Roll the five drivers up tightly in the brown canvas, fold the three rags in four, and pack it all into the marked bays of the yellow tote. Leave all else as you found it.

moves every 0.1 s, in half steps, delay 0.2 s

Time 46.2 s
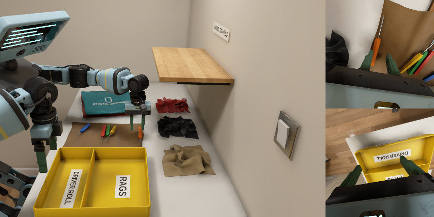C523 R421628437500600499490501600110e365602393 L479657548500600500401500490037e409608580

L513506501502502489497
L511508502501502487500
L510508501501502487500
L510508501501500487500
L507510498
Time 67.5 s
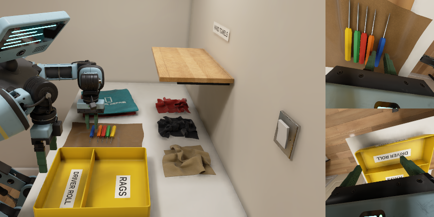C523 R421628437500600499490501600110e365603393 L429656544500600500401500490023e408613618

hold
R498500514500492500497 L500498503
R496500531500484500491 L498494506
R495502549500476500500e525496508 L494492510
R493504560500470500493e535500512 L489490512500498500503
R492506567500466500500e539494516 L488490514
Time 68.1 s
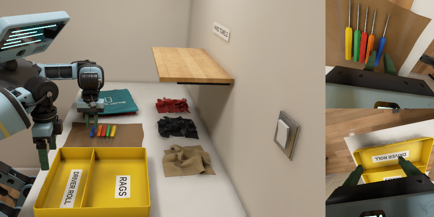C523 R421628441500600499484501599101e367602394 L429655544500600500401500490023e408612618

R493504566502466501494e535482518 L488490514
R493506566502468501500 L488492514
R493508566500468500494 L488492514
R491508564500466500500 L487494512
R491508564502466501494 L487496512502500501503
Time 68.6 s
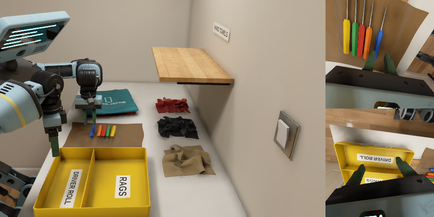C523 R419630458500600499456501590088e376599398 L425653548500600500401500489026e407611622

R493510563502468501500 L485498514
R493510563502468501493 L485500514
R493510566500466500500e542480534 L482502514
R493512568500466500494 L480502514
R493514568501466498500 L480500514
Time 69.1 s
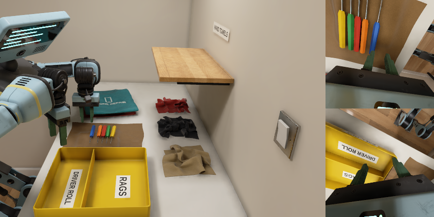C523 R416632476500600500430500571069e388595406 L422652551500600500401500489029e406611625

R493514568503466500493 L478500513
R492516567502468501500 L478502513
R492518567500468500494 L478504513e493494517
R493522566500466500500 L477504514e493496517
R494524561500466500493e538494554 L478504516500500500503
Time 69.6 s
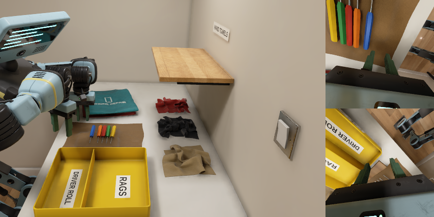C523 R414636494500600500411500546056e401591419 L416652555500600500401500489029e404612630

R494526561500466500500 L480504514
R494528559501468498494 L481504513
R495532551503468500500 L481506513
R494536546502468501496 L484508512
R494550540500472500500 L487518512
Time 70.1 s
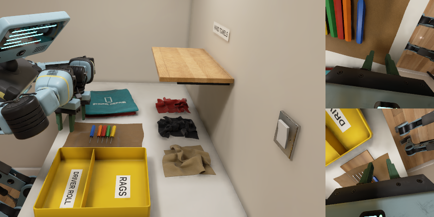C523 R412643511500600499401500516037e411591434 L410653558500600500401500489032e402612634

R494564534500478500500 L489530512
R495564524500484500500 L492532509
R497552516501490498500e510524519 L496528505
R498530509e505510510 L496516502
R499510502
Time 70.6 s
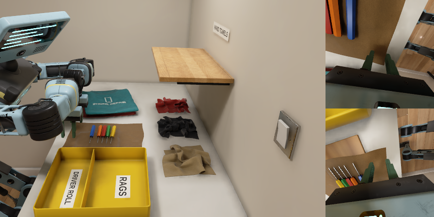C523 R410657521500600499400500492033e418599445 L407659562500600500401500489032e400615637

hold
hold
R500502500 L502504501
R500506500 L502508501
R500510500 L500512500
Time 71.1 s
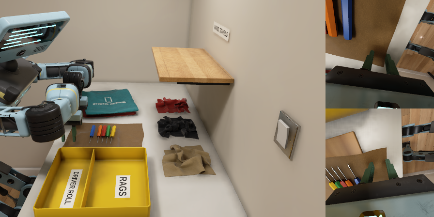C523 R410661522500600500400500490033e418601446 L406661562500600500401500489032e400616638

R500512500 L500512500499502502500
R500512500502498501500 L502512501
R502508501 L502508501
R502504501500500500500 L501504498
hold
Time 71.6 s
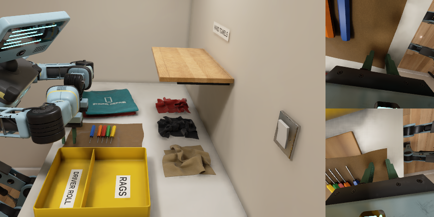C523 R410664522500600500401500489033e419602446 L406664562499600500401499490032e399618639

hold
hold
L500502500
R500502500 L500504500
R500504500 L499504502
R498506499 L499504502
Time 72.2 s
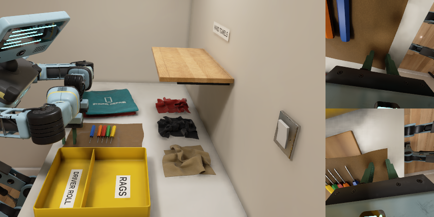C523 R410664522500600500401500489033e419603446 L406665562499600500401499490032e400619638

R498506499 L500504500
R500506500 L500506500
hold
R500504500
R500506500500500500497 L500504500
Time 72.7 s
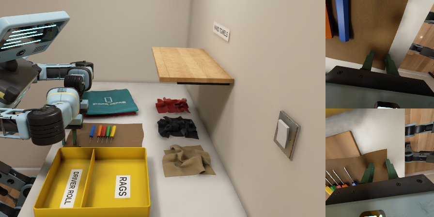C523 R410665522500600500401500489033e419603446 L406665562500600500401500490032e399619639

R500506500499500502496
R500504500
R500504500500500500503
hold
hold
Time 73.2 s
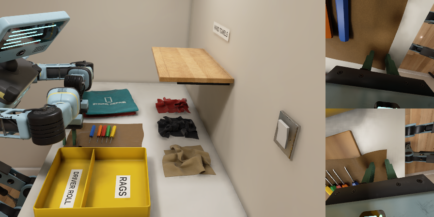C523 R410666522500600500401500490030e419604446 L406665562500600500401500490032e399619639

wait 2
R501504498500500503495 L501506498500500500495
hold
R503506500500500500496 L503504500500500500495
L504504501
R504506498499500502495 L504504501500500500496
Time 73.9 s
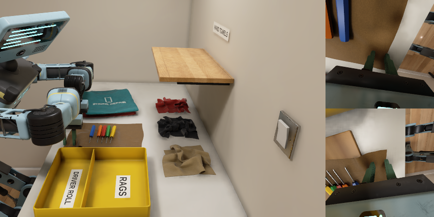C523 R410666522500600500401500490027e419604446 L406665562500600499401500490027e399619639

R506504500 L506504500
R506504500500500500496 L506506500502500501495
R504506501 L504504501
R503506500500500500496 L504504501500500500496
R506506500 L506504502
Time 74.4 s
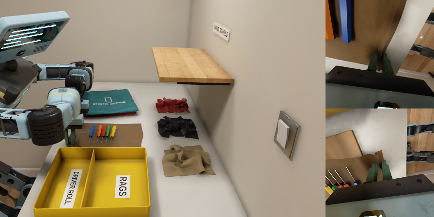C523 R411666523500600500401500489014e419604446 L407665562499600500401499490014e400619638

R506506500499500502497 L504506501500500500497
R506504500 L504506501
R504504501500500500495 L504504501
R504506501 L507504501
R503506500
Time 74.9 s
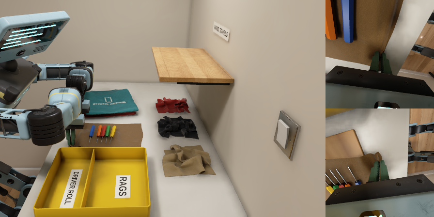C523 R412666523500600500401500489005e419604446 L408665562500600499400499490007e399619639

hold
R501504498 L502506501
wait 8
R503498500 L503498500
R503492500 L503492500
R504482501 L506482500501500498500
R506474500 L506474500
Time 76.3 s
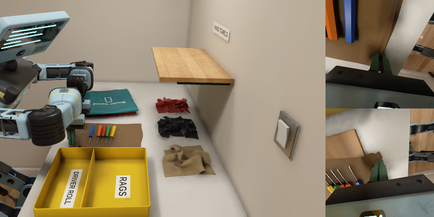C523 R412665523500600500401500489002e419604446 L409665562499600499400499490007e399619639

R507472501 L508472499501498498500
R510474501 L510474501
R513474501 L511476502
R514476502 L514478502
R517478502 L517478502
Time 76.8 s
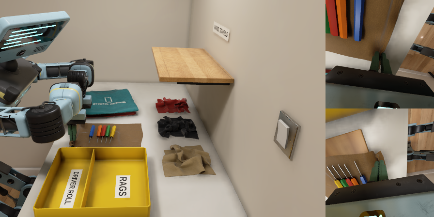C523 R414659523500600500401500490002e419601446 L411659562500600500401500489007e400616638

R520478502 L518478500
R523478501 L521480500
R524482503 L523482501e500472497
R520486502 L519486503e497468503
R514490502 L514490502e497474503
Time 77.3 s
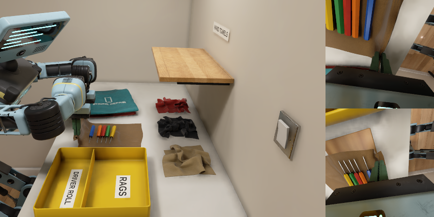C523 R419653523500600500401500490002e418598446 L416653563500600500401500489007e401613637

R507496501 L507496501
hold
R500500500
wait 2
R504498501 L504498501
R510496501 L507496501
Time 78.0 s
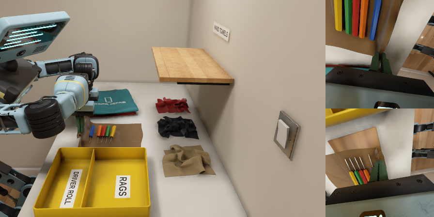C523 R422651524500600500401500490002e418598447 L419650563500600500401500489007e400607637

R513492501 L513494501
R516492500 L516492500
R517492502e499490502 L517492502
R519494503 L517494502
R519496503 L517496502500502500500
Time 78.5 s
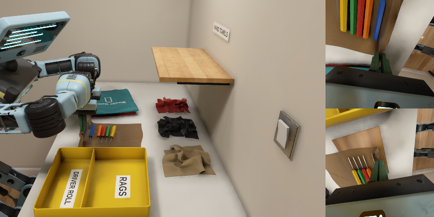C523 R425649524500600500401500490002e418597447 L422649563500600500401500489007e400607636

R520498502 L517496502
R518498500 L518498500
R517500502 L518500500
R519502503 L517502502
R520504502 L519504503
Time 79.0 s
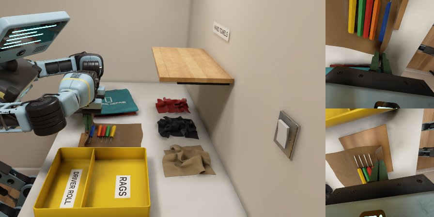C523 R431648525500600500401500490002e418596448 L427648564500600500400500490007e401606635

R520504502 L520506502
R520506502 L520506502
R519508503 L520506502
R517508502 L519508503
R517508502 L517508502
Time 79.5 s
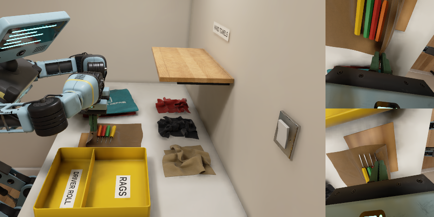C523 R436649525500600500401500490002e419598450 L432649564500600500400500490007e402607634

R517508502 L516508500
R516508500 L516508500
R514510502 L514510502
R514512502 L513514501
R513514501 L513516501499500502500
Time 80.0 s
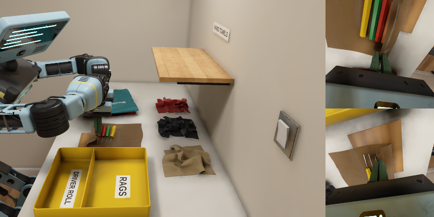C523 R440651526500600500401500490002e420599451 L436651565500600500400500490007e402609633

R513516501 L513516501
R511518502 L511516502
R507514501e500500500 L510512501
R506510500 L506510500e500498500
hold
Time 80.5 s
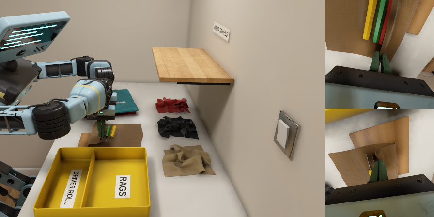C523 R444656526500600500401500490002e421602452 L439656565500600500400500490007e403611632

hold
hold
R502502501 L502502501
R503502500 L504504501
R504504501502502501500 L506506500
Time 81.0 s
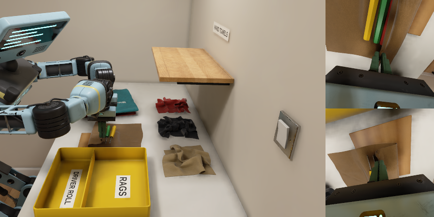C523 R444657526500600500401500490002e421601453 L440657565500600500400500490007e403611632

R507504501 L506508500
R507504501500500500500 L507508501
R507504501 L506508502
R507506501 L504510501
R507506501 L507510501
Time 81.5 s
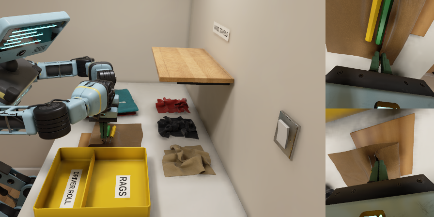C523 R446658526500600500400500490002e421602453 L442658565500600500400500490007e403612632

R504504501 L506508500
R503502500 L504504501501500498500
hold
R500502500 L500500500
hold
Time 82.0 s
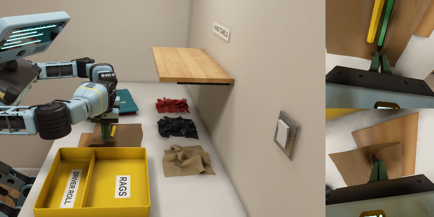C523 R447659526500600500401500490002e421603454 L443660566500600500401500490007e403613632

hold
hold
R504500501500500500510 L503500500500500500504
R507500501500500500520 L506502500500498500515
R510500501 L510502501
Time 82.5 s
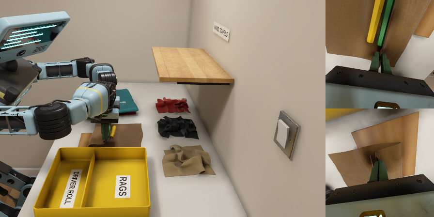C523 R447659526500600500400500490002e421603454 L443660566500600500401500490007e403613631

R513498501501500498508 L513502501499500502508
R516500500 L516502500
R516500500 L516502500
R516500503 L516502500
R514500502 L514502502
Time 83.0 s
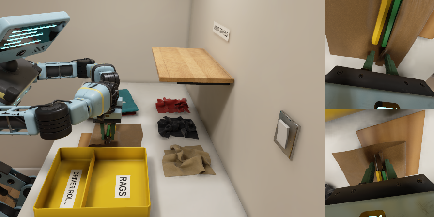C523 R450659527500600501401500490030e421603455 L446661566500600500401500489029e404613630

R514500502 L514502502
R516500500 L514502502
R514500502 L516500500
R513500501 L513500501
R510496501 L510494501
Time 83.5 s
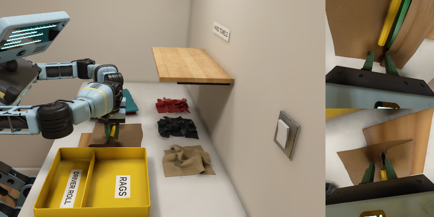C523 R454659527500600500400500490030e422604457 L450661566500600500401500489029e405613628

R506490500 L506488500
R503486500 L503484500
R503486500 L502484501
R504488501 L503486500
R504490501 L503486500
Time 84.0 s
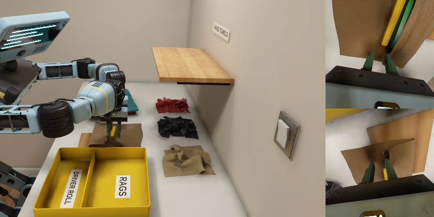C523 R456657527500600500401500490030e422603458 L452659566500600500401500489029e405612627

R503490500 L503486500
R502488501 L503486500
R502490501 L503488500
R503494500 L503492500
R501496498 L502496501
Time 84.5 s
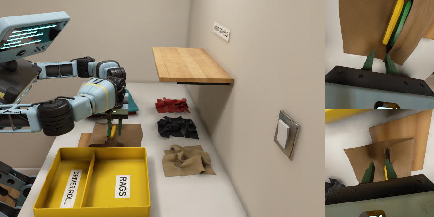C523 R457654528500600501400500490030e422602459 L453655566500600500401500489029e405611627

R500498500
hold
L500500500
R499500502500500500513
R492500506 L504500501
R485500514500500500539e501490508 L509498505
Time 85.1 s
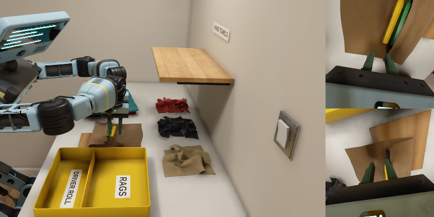C523 R457653527500600500400500490030e422602459 L453654567500600500401500489029e405610626

R475500523 L518498510
R468500528499500502538 L525500511
R467502532 L530500511
R469500532500498500526 L533500511501500498500
R469500532 L537500509501500496500e502490489
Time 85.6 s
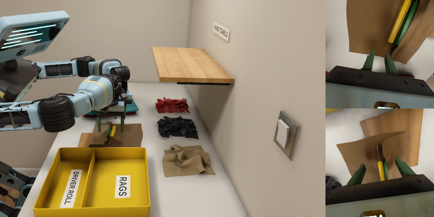C523 R451653533500600500400500490091e422600461 L457654569500600500401500489029e406610625

R471502530500500500500 L543502509499500492500
R472510532 L550504509501500487500
R475514531 L553508509502500483500
R480516525e501500520 L546512506502500483500
R487512518 L536510505501500487500
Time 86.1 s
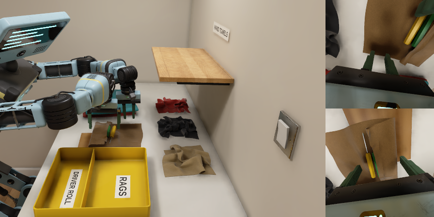C523 R443654541500600500401500490109e423601466 L469655571507600501401507490029e407609621

R494506510 L520504502
R497504503
hold
hold
R503502503
R506508502
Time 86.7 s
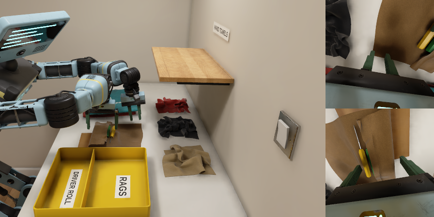C523 R441656545500600500401500490109e423601470 L475656572514599501402514490029e407609619

R506514502
R506518502
R503520503
R502520501
R500516500
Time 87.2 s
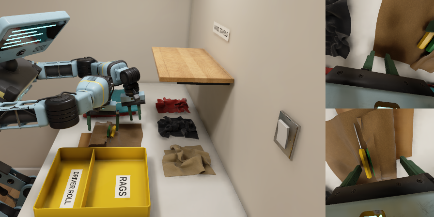C523 R442659545500600500401500489109e423603470 L475656572514599501402514490029e407609620

R500512500
hold
R500502500
hold
hold
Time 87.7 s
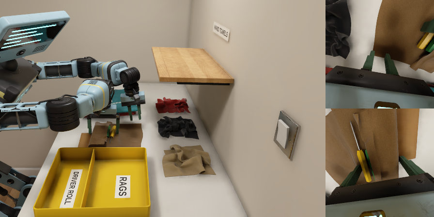C523 R442663545500600500401500489109e423605471 L475656572514599501402514490029e407609620

R500500500500500500497
hold
R498500499500500500496
hold
R498502499500500500497
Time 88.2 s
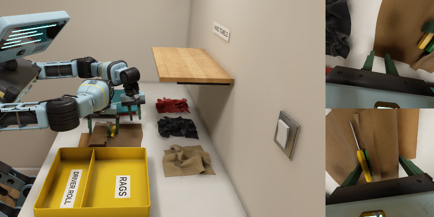C523 R442663545500600500401500489106e423605471 L475656572514599501402514490029e407609620

hold
R497500500500500500496
hold
hold
hold
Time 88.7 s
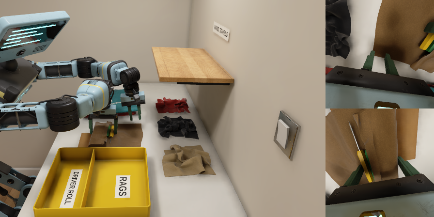C523 R442663545500600500401500490095e423605470 L475656572514599501402514490029e407609620

R500502500499500502497
R497502500
hold
R500502500500500500497
hold
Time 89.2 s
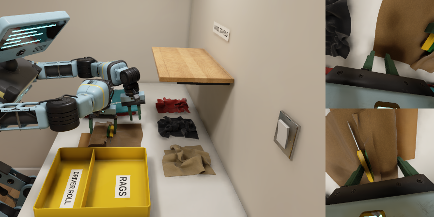C523 R441663545500600500401500490092e423605471 L475656572514599501402514490029e407609620

hold
R498502499500500500497
R497502500
R496502499500500500496
hold
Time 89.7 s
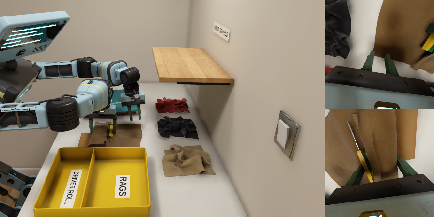C523 R441663545500600500401500490089e423605470 L475656572514599501402514490029e407609620

R496500499500500503496
R494500500
R494502500500500500496
hold
R497502500500500500496
